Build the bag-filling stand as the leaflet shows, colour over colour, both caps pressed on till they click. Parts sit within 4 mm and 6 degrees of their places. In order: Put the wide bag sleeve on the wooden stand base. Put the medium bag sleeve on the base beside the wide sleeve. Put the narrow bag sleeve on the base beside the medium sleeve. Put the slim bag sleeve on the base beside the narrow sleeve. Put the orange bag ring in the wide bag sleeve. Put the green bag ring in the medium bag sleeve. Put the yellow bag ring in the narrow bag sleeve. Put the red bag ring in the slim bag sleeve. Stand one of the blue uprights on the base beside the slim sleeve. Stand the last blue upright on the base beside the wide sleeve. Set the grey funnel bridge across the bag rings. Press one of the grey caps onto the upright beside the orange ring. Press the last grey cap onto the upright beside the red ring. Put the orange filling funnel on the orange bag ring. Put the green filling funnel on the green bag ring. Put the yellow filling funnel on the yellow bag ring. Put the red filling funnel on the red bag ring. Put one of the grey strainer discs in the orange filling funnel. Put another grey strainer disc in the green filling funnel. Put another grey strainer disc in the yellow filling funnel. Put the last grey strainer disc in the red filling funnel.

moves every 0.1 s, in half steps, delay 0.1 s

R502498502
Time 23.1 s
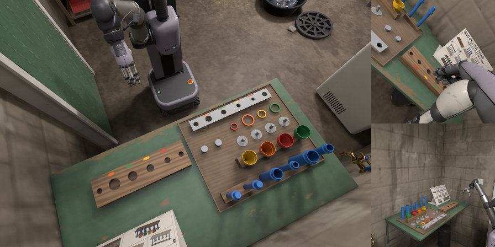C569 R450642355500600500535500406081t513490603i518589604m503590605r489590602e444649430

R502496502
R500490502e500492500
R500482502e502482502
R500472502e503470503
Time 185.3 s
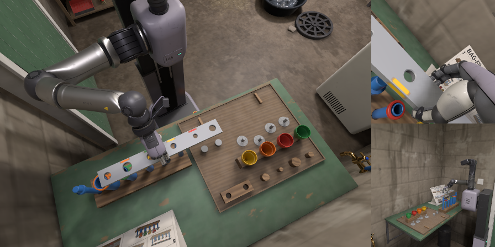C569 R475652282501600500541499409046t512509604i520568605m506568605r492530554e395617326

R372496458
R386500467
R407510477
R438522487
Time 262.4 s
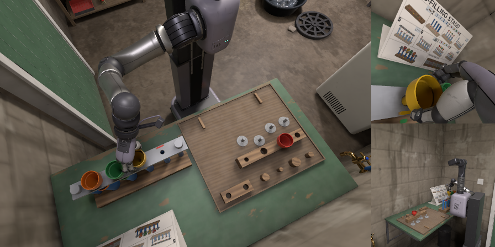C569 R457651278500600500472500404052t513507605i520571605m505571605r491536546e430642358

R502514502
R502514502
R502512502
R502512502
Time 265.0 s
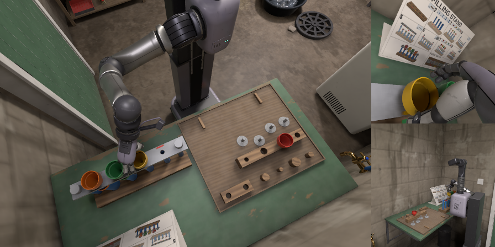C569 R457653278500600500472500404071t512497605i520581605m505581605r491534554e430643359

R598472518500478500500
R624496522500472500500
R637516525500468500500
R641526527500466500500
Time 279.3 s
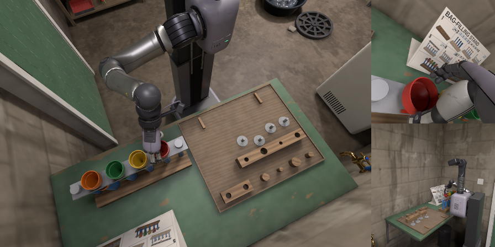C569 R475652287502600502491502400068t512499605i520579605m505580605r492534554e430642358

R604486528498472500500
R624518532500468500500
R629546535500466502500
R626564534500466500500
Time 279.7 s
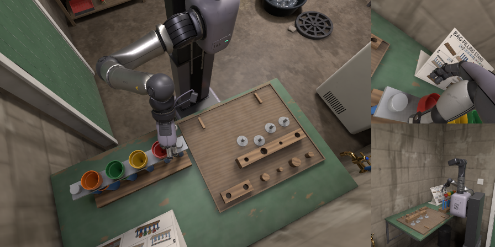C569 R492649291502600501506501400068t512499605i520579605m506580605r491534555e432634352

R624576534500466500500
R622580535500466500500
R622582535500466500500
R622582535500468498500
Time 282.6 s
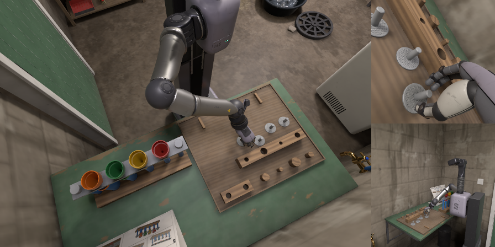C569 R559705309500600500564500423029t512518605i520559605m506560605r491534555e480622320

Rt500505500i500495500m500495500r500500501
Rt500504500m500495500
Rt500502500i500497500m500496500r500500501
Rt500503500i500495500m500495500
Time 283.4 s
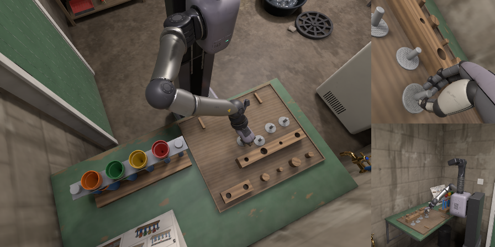C569 R559705309500600500564500423010t513527604i520550605m505549605r491534556e480622320

Rt500504500i500495500m500495500
Rt500502499i500499499m500499499
Rt500507498i499498499m500497498r500500498
Rt501511496i499496498m499496497
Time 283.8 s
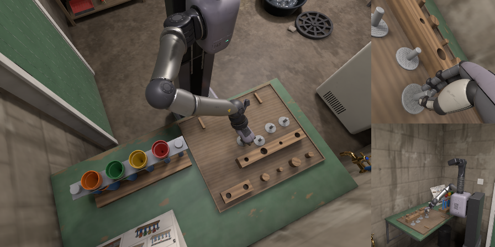C569 R559705309500600500564500423006t513528605i520547606m506546606r491534556e480622320

R500488502t501512496m499495497r500500497
R496468501i499494498m499494497
R483444496500504500500r500500498
R461422488500510500500m500495498r500500498
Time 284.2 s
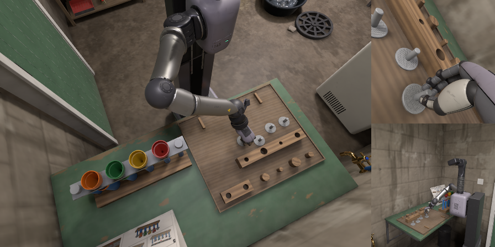C569 R559704309500600500564500423004t513530604i521547605m505546605r491534553e479621320

R439408483500516500500i498493498r500500498
R421402476500522500500
R411402475500524502500i498493497m500497499r500500498
R406402471500526502500
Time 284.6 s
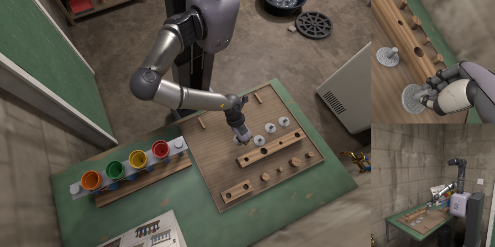C569 R551690306501600500558500419003t513530604i521547606m505544604r492534551e468614325

R404402472500526502500
R403402470500526502500r500501498
R403402470500526502500
R403402470500526502500
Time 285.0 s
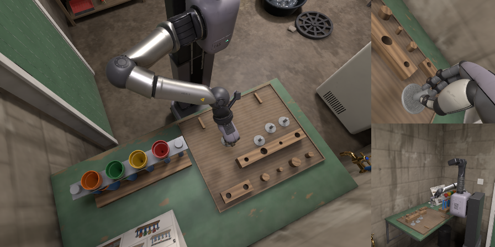C569 R535674300500600500545500411003t513530604i521547605m505544605r491534549e451613334

R403402470500526500500
R403400470500526500500r500501499
R403402468500526502500
R399406467500528502500
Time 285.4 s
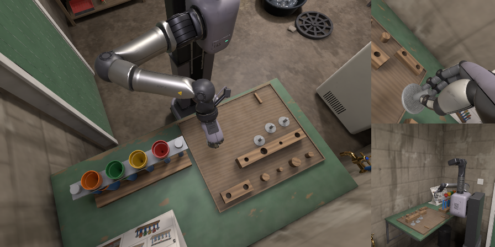C569 R519658295501600500532500405003t513530604i521547605m505544605r491535548e440620343

R394414464500528502500
R387424461500530502500
R380440459500532502500
R374460458500536502500
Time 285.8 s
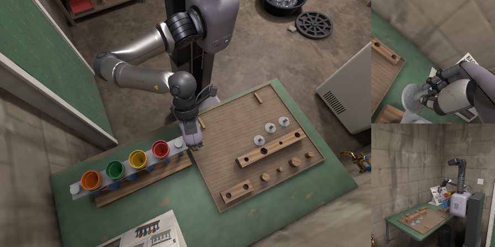C569 R502644289501600500517500401003t513530604i521547605m505544605r491536547e435625348

R368476457500536502500
R365488456500538502500
R363492454498538502500e488528519
R365496454498538502500
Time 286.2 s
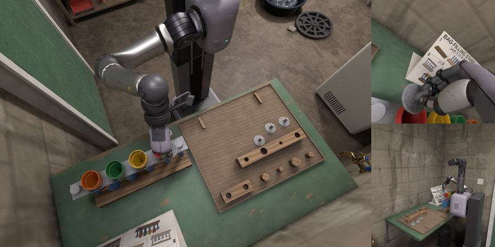C569 R481639282501600500498500400003t513530604i521547605m505544605r491536547e433632351

R363496454498538502500
R363496454500538502500
R363494454500536502500
R365494456500536502500t500510497i498492497m500498499r500501500
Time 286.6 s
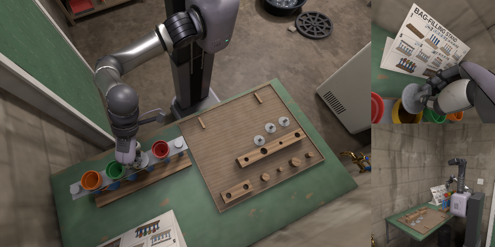C569 R459638275501600500477500403003t513530604i521547605m505544605r491536547e432634353

R365494456498536502500
R367494455498538502500
R378498459498534502500
R396504465498528502500
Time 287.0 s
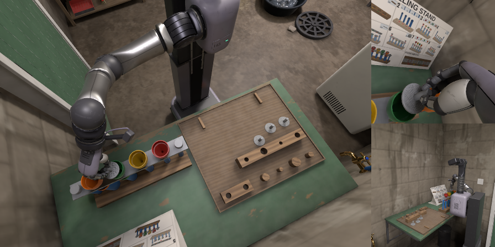C569 R437637267501600500458501409003t512531604i521547605m505545605r491536547e432632352

R423516474498522502500
R450528484
R472530492498510502500
hold
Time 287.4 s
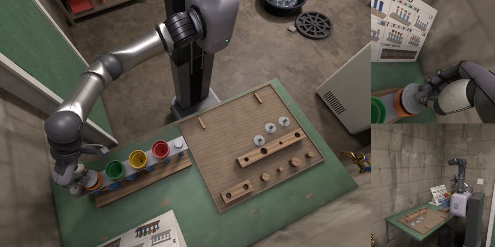C569 R422640262501600500446500416003t512531604i521547605m505545605r491537547e433629350

hold
hold
hold
hold
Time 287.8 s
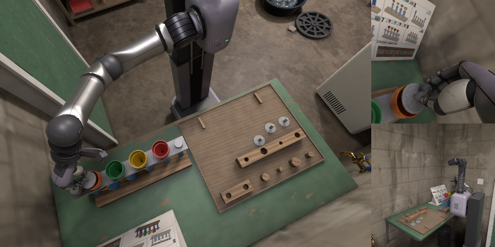C569 R420642262500600499444500417003t512531604i521547605m505545605r491537547e433630351

R500502502
R500506502
R500510502
R498512502
R501512504498500500500
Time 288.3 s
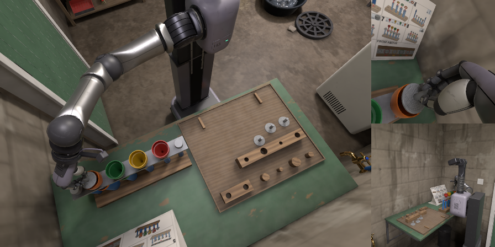C569 R420644262500600499444500417003t512531604i521547605m505545605r491537547e433630351

R501512504
R500510502
R502510502
R502512502
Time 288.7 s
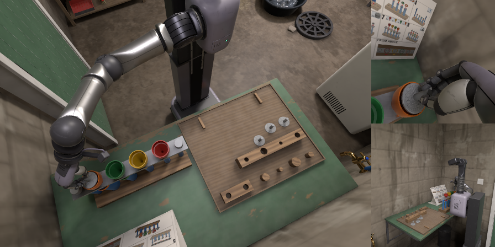C569 R420646262500600499444499417003t512531604i521547605m505545605r491537547e432632352

R502512502t502509497i497491497
R502512502
R502512502
R502512502
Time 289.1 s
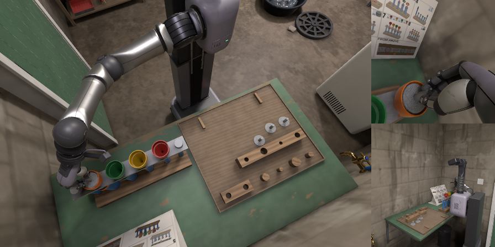C569 R420648262500600498444499417003t512530604i520547606m505545605r491537547e432633352

R500512502
R500512502
R502510502
R502506500
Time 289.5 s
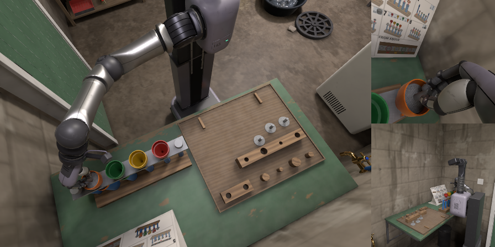C569 R420650262500600499444499417003t513530604i520547606m505545605r491537547e432634353

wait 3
Rt501505499i499496499m500499500
R502500502t500501500i500501500m500501500
R502498502t500499500i500502500m500502500
Rt500497500i500503500m500503500
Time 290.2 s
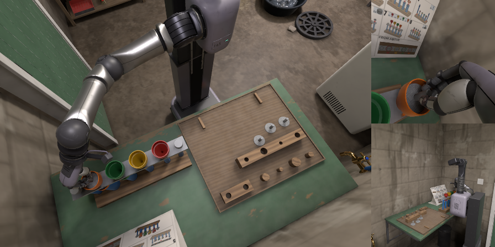C569 R420651262500600498444499417004t513529604i520547606m504545605r491537547e432634353

Rt500496500i500503500m500504500
Rt500492500i500509500m500511501r500499502
R502498502t500492500i500509500m500511501r500499504
Rt500495500r500499504
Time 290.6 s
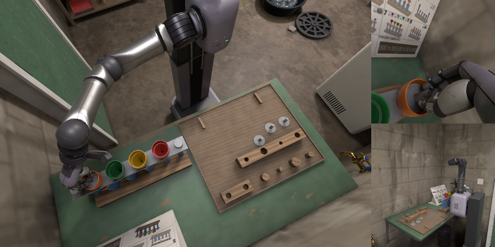C569 R420651262500600499444499417014t512525604i520552606m505550605r491536547e432634353

Rm501504500r500499505
R502492502r500499504
R502470502r500499504
R511450504500496500500
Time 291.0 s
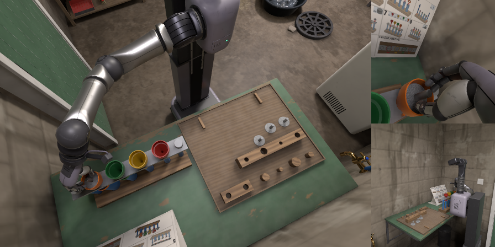C569 R420651262500600499444499417026t512520604i520559606m505559605r492535553e432634353

R531442512500492500500
R560452522500484500500
R591472533500476500500
R613490541500470500500
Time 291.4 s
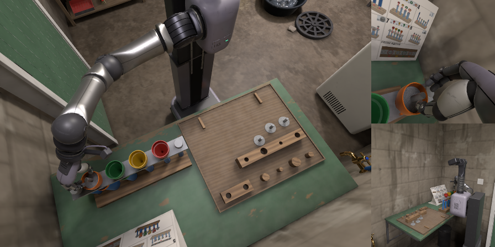C569 R425642264500600498449499414027t512520604i520559606m505559605r492534555e432633353

R627504546500466500500
R633508549500466500500
R636512550502464500500
R636512550502464500500
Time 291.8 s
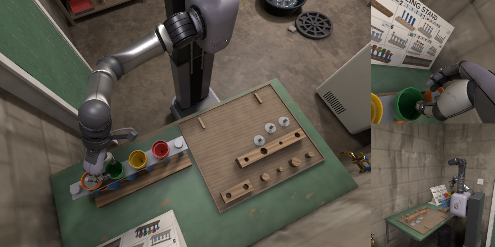C569 R445642271500600498466498406027t512520604i520559606m506559605r492534555e431638355

R636512550502464500500
R635512548502464500500
R635512548502464500500
R637514548502464500500
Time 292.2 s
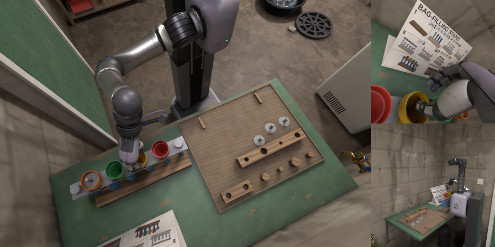C569 R464644278500600498483498402027t512520604i520559606m506559605r492534555e431638355

R637516548502464500500
R633524549502464500500
R631536547502466500500
R627548546502466498500
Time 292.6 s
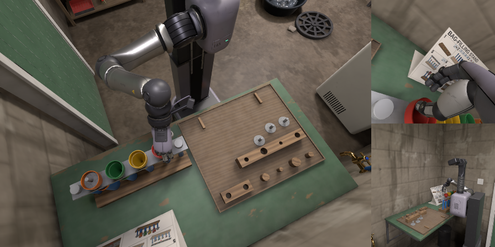C569 R486647285500600499503499400027t512520604i520559606m506559605r492534555e432634353

R624558545502468498500
R622562543500468498500
R620562543500468500500
R622562543500468500500
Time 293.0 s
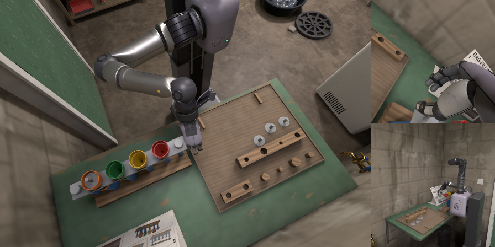C569 R507655292500600499521499402027t512520604i520559606m506559605r492534555e435628348

R622564545502468500500
R622564545502468498500
R622564543502466498500
R620564543502466498500
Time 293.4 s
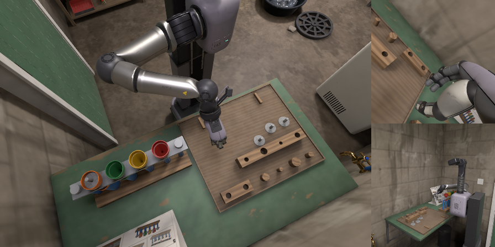C569 R526665299500600499538500408027t512520604i520559606m506559605r492534555e444617340

R622564543500468500500e607464438
R622564543500468500500e614480440
R624564543500468498500
R622562545500468498500
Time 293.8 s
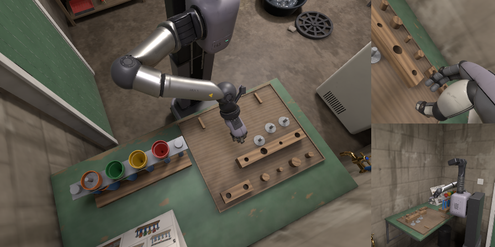C569 R546676306499600500554500416027t512520604i520559606m506559605r492534555e460610329

R622562543500468498500
R615558540500470498500
R600554536500474498500
R578550528500480498500
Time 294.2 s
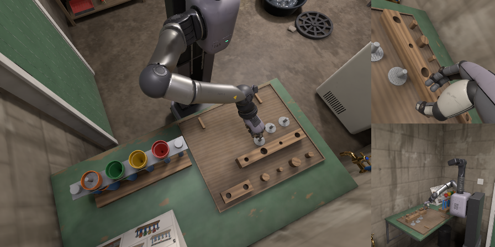C569 R565686313499600500569500427027t512520604i520559606m506559605r492534555e481610322

R554546521500486498500
R536538513500490498500
R518526508
R509512504
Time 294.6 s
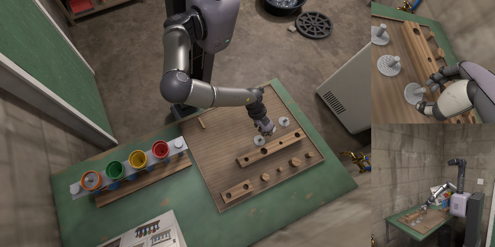C569 R575694317500600500575500434027t512520604i520559606m506559605r492534555e492614320

hold
hold
hold
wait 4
R500498500500492500500
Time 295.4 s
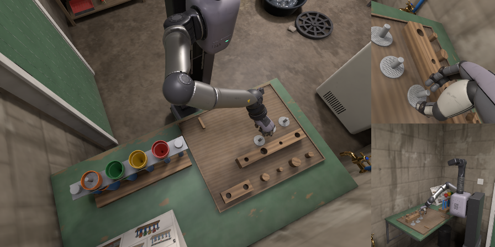C569 R576696317500600500576500435027t512520604i520559606m506559605r492534555e493616320

R501496496500484500500
R502494491500474500500
R504494489500466500500
R505494487500460500500e493486504
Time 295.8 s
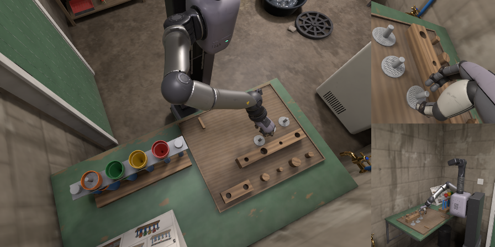C569 R577696316500600500582500443027t512520604i520559606m506559605r492534555e492615320

R505492487500456500500e497482505
R505492487500454500500e506474507
R505490487500454500500e512468510
R505490487500454500500e514476507
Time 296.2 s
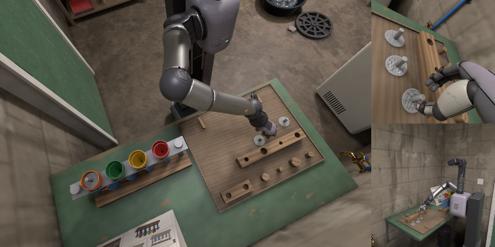C569 R577695314500600501594501465027t512520604i520559606m506559605r492534555e492612321

R507490484500454500500e504496501
R509492484498456498500e492528492
R507498486500458498500
R504510489500464498500
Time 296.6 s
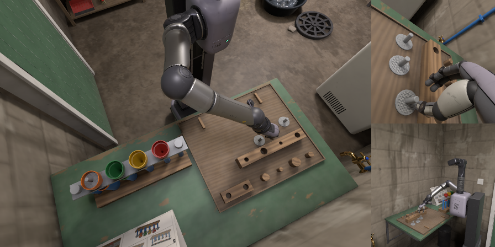C569 R578694311499600500599501489027t512520604i520559606m506559605r492534555e493610321

R503518493500472500500
R502518498
R502510500500492500500
hold
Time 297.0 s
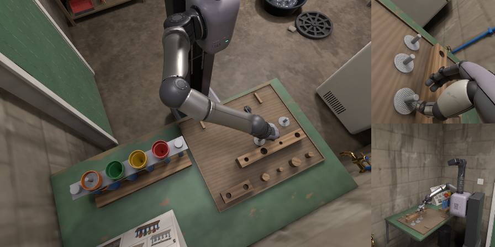C569 R578696309500600500600500503027t512520604i520559606m506559605r492534555e490619319

hold
hold
hold
R502518500
R502536500
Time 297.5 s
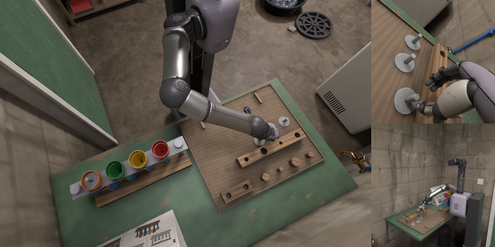C569 R578697309500600500600500504027t512520604i520559606m506559605r492534555e490620319

R502548500
R500546500498500498500
R500530500
hold
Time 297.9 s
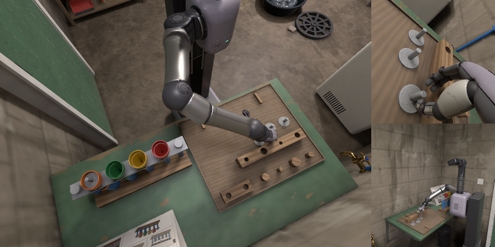C569 R579703309500600500600500504027t512520604i520559606m506559605r492534555e492623319

hold
hold
hold
Rt500505500i500493500m500495500
hold
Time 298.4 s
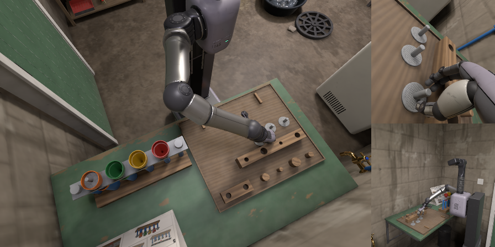C569 R578705309500600500600500504027t512520604i520559606m506559605r492534555e492624319

Rt500505500i500493499m500495500
Rt500504500i500493499m500495500
Rt500504500i500494500m500495500
Rt500504500m500495500
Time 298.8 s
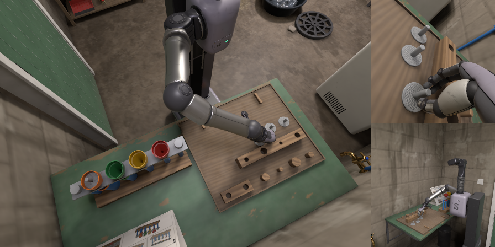C569 R578705309500600500600500504014t513525604i520551605m506553605r492534555e492624319

Rt500505500i500495500m500494500
Rt500499500i500499500m500494500
Rt500499500m500494500
Rt501505499i499496499m500499499
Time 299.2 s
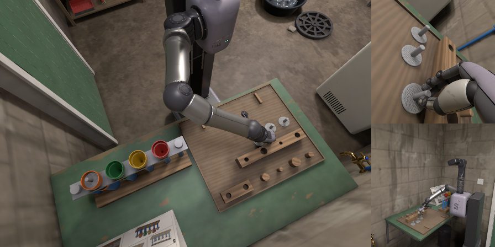C569 R578705309500600500600500504007t512527605i520547606m506547606r492534555e492624319

Rt501511497i499494498m499499498r500500499
Rr500500497
R500488502t501510497m500498498
R502468502m500497498
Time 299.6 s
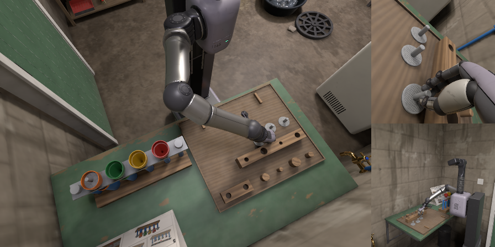C569 R578705309500600500600500504005t512529604i520546606m505546605r492534554e492624319

R498440502i499494498r500500498
R494412501500502500500r500500498e471460506
R474398495500512500500m500497499r500500498
R444398488500524502500r500500498
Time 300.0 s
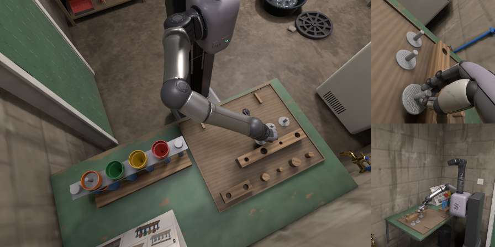C569 R578698309500600500600500504004t512529604i521546606m505546605r492534551e490620319

R416410480500536502500
R398420475500542502500t502510498i498494498m500496499r500501498
R390426473500546500500t502511497m500496498r500501498e389456547
R387428471500548500500t502512496i497493497m499495498e386474551
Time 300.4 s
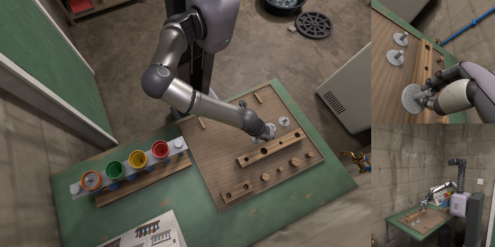C569 R567682305500600499599500487004t512529604i521546606m505546605r492534549e477609323

R387430471500550500500i497492497r500501498e387490555
R387430471500550502500
R387430471500548502500
R387430471500548502500
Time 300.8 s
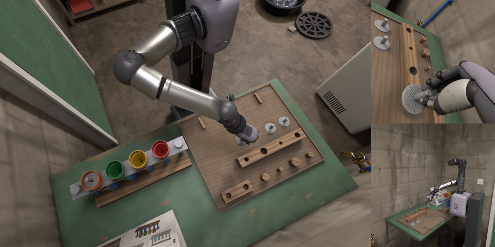C569 R548671300500600499592499460003t512530604i520546606m505546605r492536547e459606332

R387432471500548502500
R387432471500548502500e421568550
R387432469500548502500e432584544
R386430467500550502500e446586536
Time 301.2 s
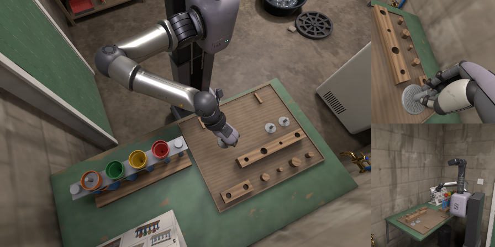C569 R529659295500600500578499437003t512530604i520546606m504546605r492536547e443612342

R384430468500550502500
R383430468500550502500
R383432468500550502500
R383438468500550502500
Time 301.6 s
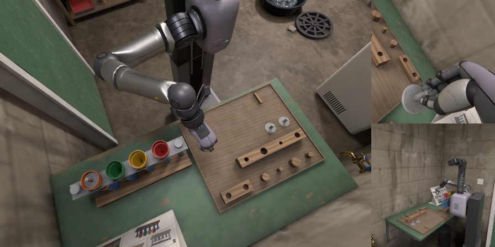C569 R511648290501600500558499418003t512530604i520546606m504546605r492536547e436625347

R384452468500550502500
R384468468500550502500
R384480468500550502500e487526517
R383490468501550504500e488522519
